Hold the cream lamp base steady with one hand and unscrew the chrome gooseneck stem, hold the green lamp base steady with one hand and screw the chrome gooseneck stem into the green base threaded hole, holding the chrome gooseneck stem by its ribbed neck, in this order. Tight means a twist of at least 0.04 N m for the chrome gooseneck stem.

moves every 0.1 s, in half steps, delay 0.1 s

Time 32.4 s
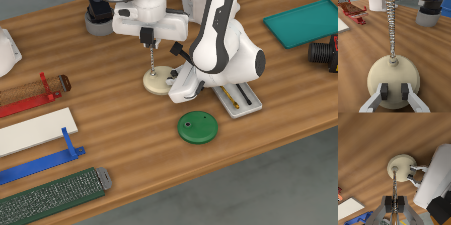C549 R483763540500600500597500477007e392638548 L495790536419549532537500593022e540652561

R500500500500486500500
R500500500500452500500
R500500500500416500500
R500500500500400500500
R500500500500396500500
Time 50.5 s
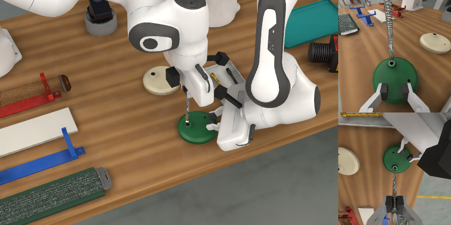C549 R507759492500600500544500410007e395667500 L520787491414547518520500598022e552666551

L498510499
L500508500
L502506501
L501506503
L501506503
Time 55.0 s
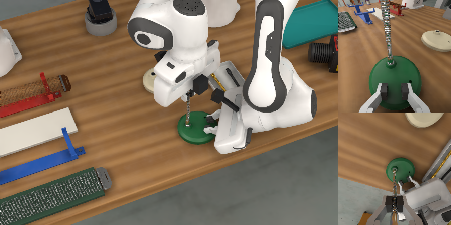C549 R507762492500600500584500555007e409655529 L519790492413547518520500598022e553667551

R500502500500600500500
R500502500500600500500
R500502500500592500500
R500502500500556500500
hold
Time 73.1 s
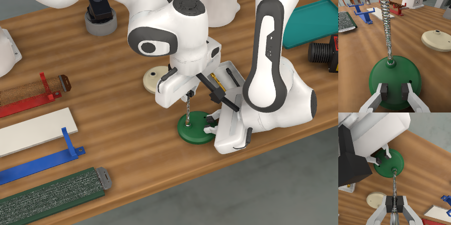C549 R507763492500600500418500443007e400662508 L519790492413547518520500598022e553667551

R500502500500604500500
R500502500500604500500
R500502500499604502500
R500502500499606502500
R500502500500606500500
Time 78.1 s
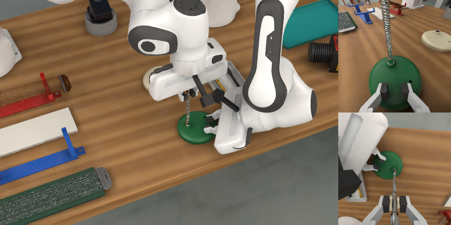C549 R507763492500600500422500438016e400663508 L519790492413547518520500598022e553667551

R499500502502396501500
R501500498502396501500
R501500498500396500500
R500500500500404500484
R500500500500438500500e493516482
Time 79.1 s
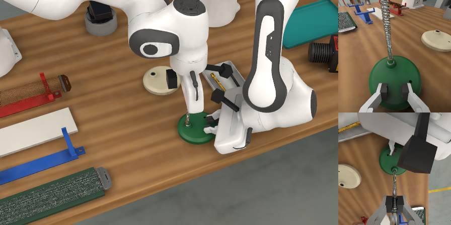C549 R507763492500600500504500400007e397668502 L519790492413547518520500598022e553667551

R500502500500600500500
R500502500500604500500
R500502500499604502500
R500502500499604502500
R500502500500604500500
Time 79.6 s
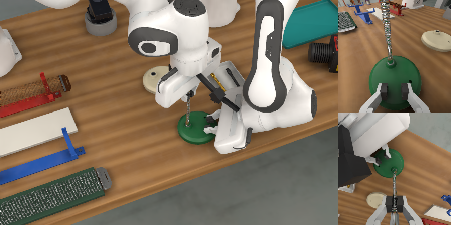C549 R507763492500600500418500443007e400663508 L519790492413547518520500598022e553667550

R500502500500604500500
R500502500499604502500
R500502500499606502500
R500502500500606500500
R500502500500604500500
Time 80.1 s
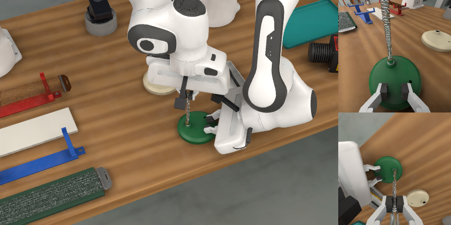C549 R507763492500600500409500542007e403659515 L519790492413547518520500598022e553667550

R500502500499604502500
R500502500499604502500
R500502500500604500500
R500502500499604502500
R500502500499604502500
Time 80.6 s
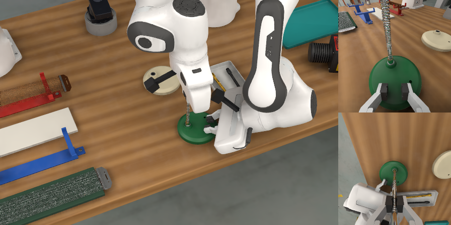C549 R507763492500600500489500599007e406657521 L519790492413547518520500598022e553667551

R500502500500604500500
R500502500500604500500
R500502500500606500500
R500502500500606500500
R500502500500604500500
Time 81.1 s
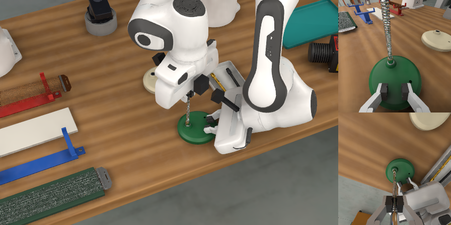C549 R507763492500600500580500560007e409655527 L519790492413547518520500598022e553667551

R500502500500604500500
R500502500500604500500
R500502500500604500500
R500502500500604500500
R500502500500604500500
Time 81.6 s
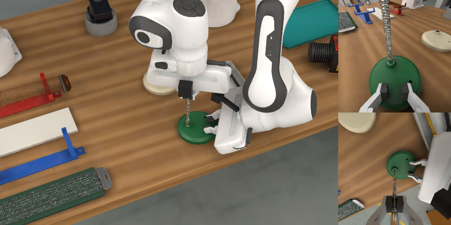C549 R507763492500600500593500463007e411655533 L519790492413547518520500598022e553667551

R500500500500598500510
R500500500500560500509
hold
hold
hold
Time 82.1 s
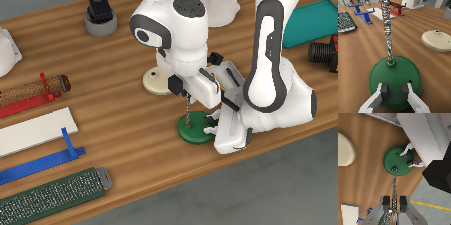C549 R507763492500600500565500424016e412655535 L519790492413547518520500598022e553667551

R500500500
hold
hold
R500500500500454500500
R500500500500410500500
R500500500500396500500
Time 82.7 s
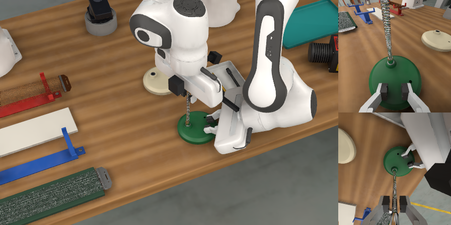C549 R507763492500600500582500443016e411655534 L519790492413547518520500598022e553667551

R500500500502394501500
R500502500502394501500
R501502498500396500500
R500500500500396500500
R498500499500396500500e488504473
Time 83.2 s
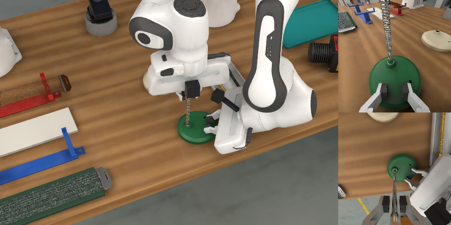C549 R507763492500600500591500541016e409655528 L519790492413547518520500598022e553667551

R500500500500396500500
R500502500502396501500
R502500501502396501500
R499500497500396500500
R500500500501396498500
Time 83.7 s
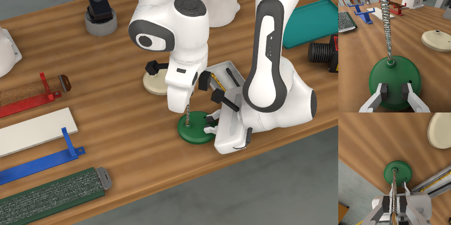C549 R507763492500600499512501599016e406657522 L519790492413547518520500598022e553667551

R500502500502396501500
R500500500502396501500
R501498498501396498500
R499500497500396500500
R500502500502396501500
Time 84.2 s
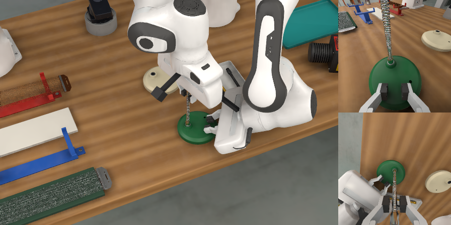C549 R507763492500600500421500562016e403659516 L519790492413547518520500598022e553667551

R502500501502398501500
R500502500500398500500
R499500502500396500500
R498502499502396501500
R500500500502396501500
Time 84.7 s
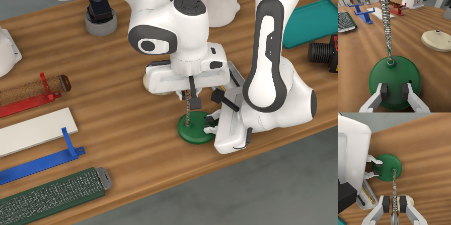C549 R507763492500600499406500465016e400662509 L519790492413547518520500598022e553667551

R500500500502396501500
R502500501502396501500
R501502498502396501500
R500500500501396498500
R498500499500404500484
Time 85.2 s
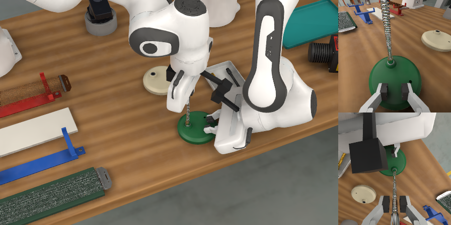C549 R507763492500600500482500402016e397666503 L519790492413547518520500598022e553667551

R500502500500438500500
R502500501502476501500
R501500498502500501500
R500500500500514500500
R500500500500548500500e502496505
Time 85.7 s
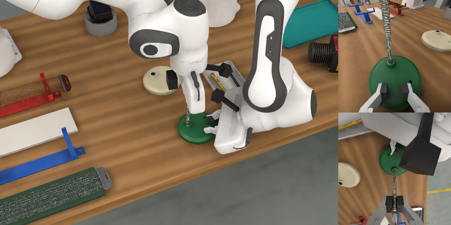C549 R507763492500600500519500402007e396668501 L519790492413547518520500598022e553667551

R500500500500582500500
R500500500500600500500
R500500500500604500500
R500500500499604502500
R500500500499604502500
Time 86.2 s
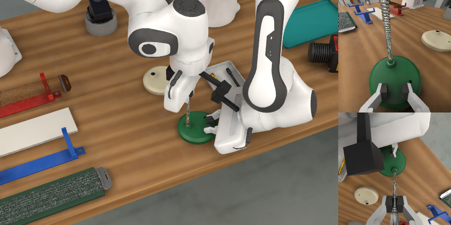C549 R507763492500600500438500421007e399664507 L519790492413547518520500598022e553667551

R500500500500604500500
R500500500500606500500
R500500500499606502500
R500500500499604502500
R500500500499604502500
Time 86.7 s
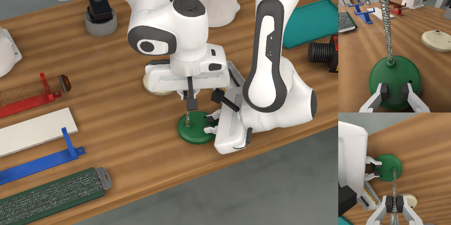C549 R507763492500600500401500513007e402660513 L519790492413547518520500598022e553667551

R500500500499604502500
R500500500500604500500
R500500500500604500500
R500500500499604502500
R500500500499604502500
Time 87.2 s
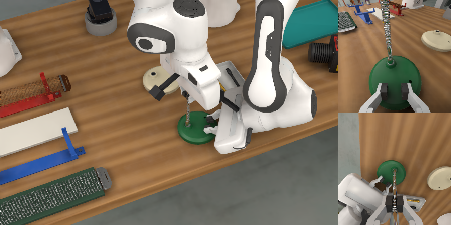C549 R507763492500600500460500592007e405657520 L519790492413547518520500598022e553667551

R500500500499604502500
R500500500499604502500
R498500499500604500500
R500500500500606500500
R500500500499606502500
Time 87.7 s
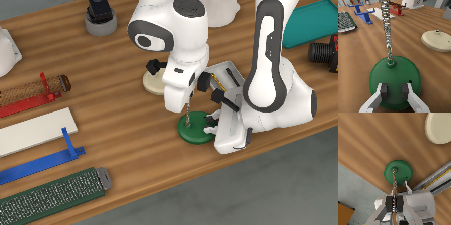C549 R507763492501600500558500582007e408656526 L519790492413547518520500598022e553667551

R500500500500604500500
R500500500500604500500
R500500500500604500500
R500500500500604500500
R500500500500604500500
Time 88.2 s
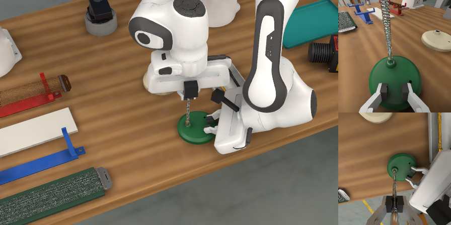C549 R507763492500600500600500492007e411655532 L519790492413547518520500598022e553667551

R500500500500604500500
R500500500500598500510
R500500500500560500509
hold
hold
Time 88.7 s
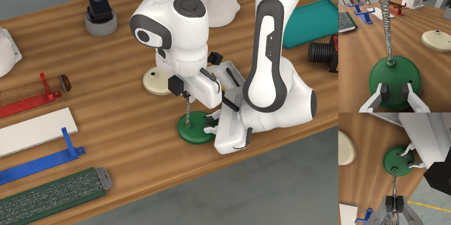C549 R507763492500600500564500424016e412655535 L519790492413547518520500598022e553667551

hold
hold
R500500500500456500500
R500500500500412500500
R500502500502398501500
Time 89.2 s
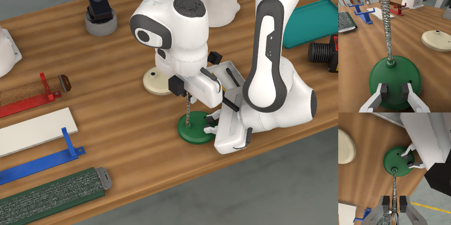C549 R507763492500600500581500442016e412655534 L519790492413547518520500598022e553667551

R500502500502400501500
R500500500500400500500
R500500500500400500500
R500500500500400500500e488504473
R499502497502400501500e488504473
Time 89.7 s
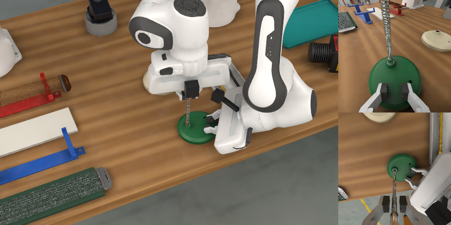C549 R507763492500600500593501536016e409655528 L519790492413547518520500598022e553667550

R501500498502400501500
R501500503500400500500
R500500500501400498500
R500500500503400499500
R499500497502400501500
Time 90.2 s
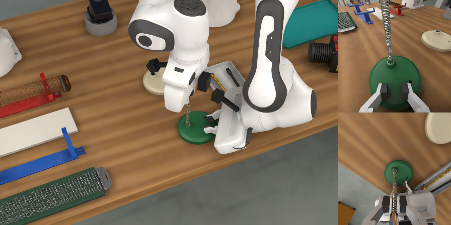C549 R507763492500600500521500598016e406657522 L519790492413547518520500598022e553667551

R500500500500400500500
R500502500500400500500
R500500500500400500500
R501500498500400500500
R500502500502400501500
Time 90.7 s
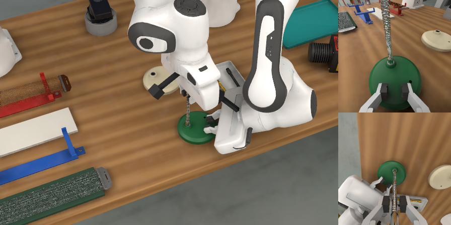C549 R507763492500600499430500572016e404658516 L519790492413547518520500598022e553667551

R500502500502400501500
R500500500503402499500
R500500500502402501500
R500500500500400500500
R500500500501400498500
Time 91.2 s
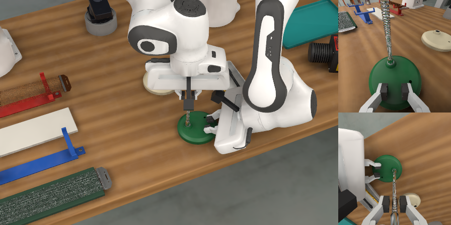C549 R507763492500600500402499482016e401661510 L519790492413547518520500598022e553667551

R498500499502408501500
R500502500502444501500
R502500501500482500500
hold
R500500500500502500484
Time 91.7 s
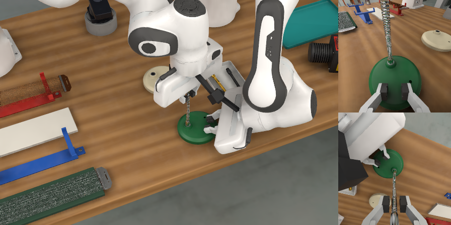C549 R507763492500600500426500432016e400663508 L519790492413547518520500598022e553667551

hold
hold
hold
R500500500500508500500
R500500500500544500500
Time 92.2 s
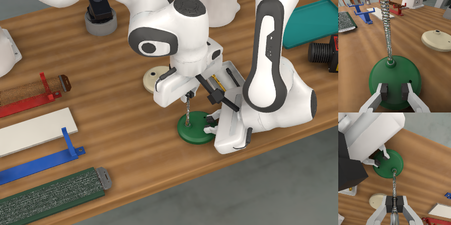C549 R507763492500600500425500434007e400663508 L519790492413547518520500598022e553667551

R500500500500582500500
R500500500500596500500
R499502502500598500500
R499500502500598500500
R500500500499598502500e508494517
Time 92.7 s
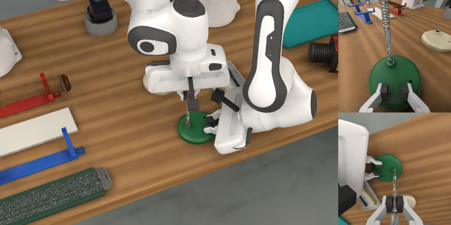C549 R507763492500600500400500509007e402660513 L519790492413547518520500598022e553667551

R500500500499598502500
R500500500500600500500
R502500501500598500500
R500500500500598500500
R500500500500598500500
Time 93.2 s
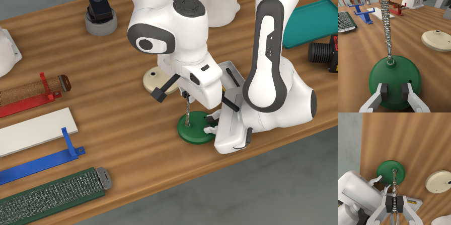C549 R507763492500600500451500587007e405657519 L519790492413547518520500598022e553667551

R502500501500598500500
R502500501500598500500
R500500500500598500500
R500500500500600500500
R500500500500600500500
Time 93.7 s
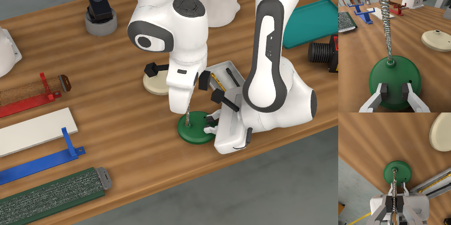C549 R507763492500600500545500589007e407656525 L519790492413547518520500598022e553667551

R500500500500598500500
R500500500500598500500
R500500500500598500500
R500500500500598500500
R500500500500600500500
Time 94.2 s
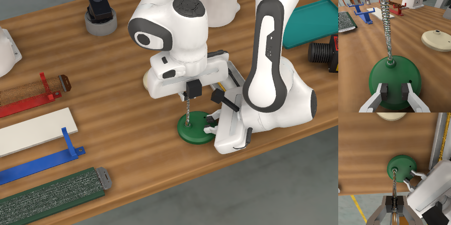C549 R507763492500600500599500514007e410655530 L519790492413547518520500598022e553667551

R499500502500596500500
R501500503500578500500
R502500501500558500500
R500500500500546500500
R500500500500540500500
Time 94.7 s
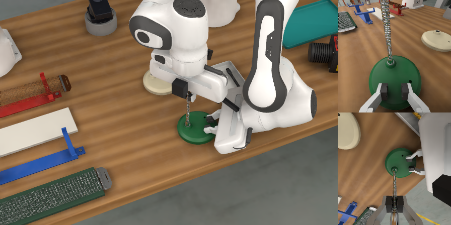C549 R507763492500600500581500442007e412655534 L519790492413547518520500598022e553667551

R500500500500532500500
R500500500500526500515
R500500500500516500500
hold
hold
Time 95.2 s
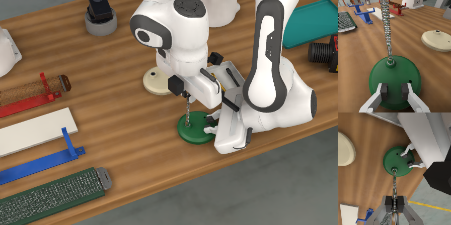C549 R507763492500600500565500424022e412655535 L519790492413547518520500598022e553667551

hold
hold
R500482500500494500500 L499504502
R500458500500490500540 L502494501500500500540
R501432498500486500540 L512470497500500500540
R496420498500480500540 L527448492500500500540
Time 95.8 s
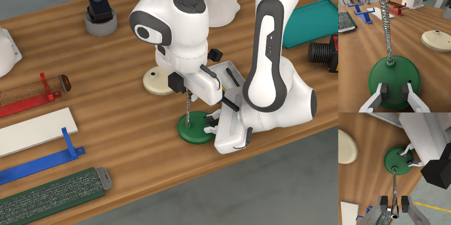C549 R507757492500600500569500428025e409652536 L520789492413546518520500598032e553666552

R491410496500478500540 L543444490498500499540
R485412494502480501533 L551454492500500500527
R475428492502482501500 L550464489
R468446488500484500500 L542474490
R470466489499488502500 L531482494
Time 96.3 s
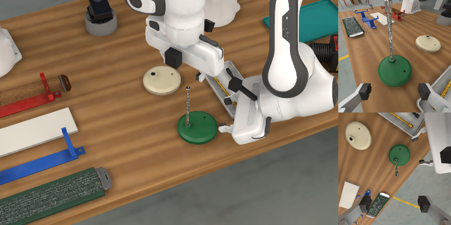C549 R503735491500600500582500443080e399644539 L531776489414547518520500598080e555661556

R475480492499492502500 L524486495
R483490495 L514492497
R491494496 L507496499
R497498501502500501500
hold
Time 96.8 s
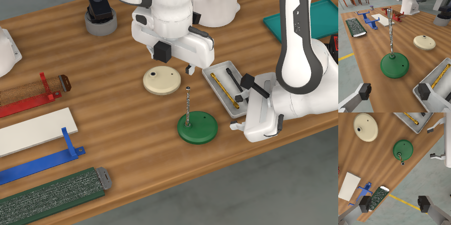C549 R498731489500600500585500447080e396642540 L536773488413547518520500598080e556661557

R500500500
hold
hold
hold
hold
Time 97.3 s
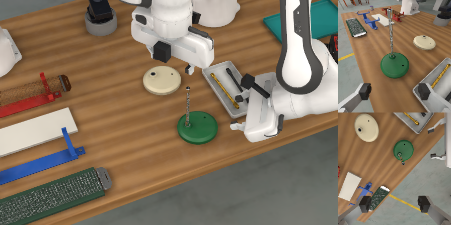C549 R498731489500600500585500447080e396642540 L536773488413547518520500598080e556661557

hold
hold
hold
hold
hold
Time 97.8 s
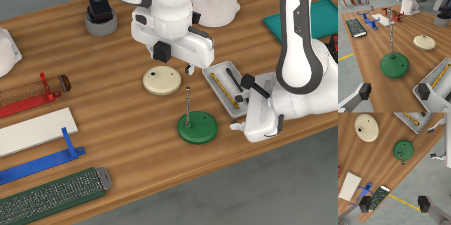C549 R498731489500600500585500447080e396642540 L536773488413547518520500598080e556661557

done
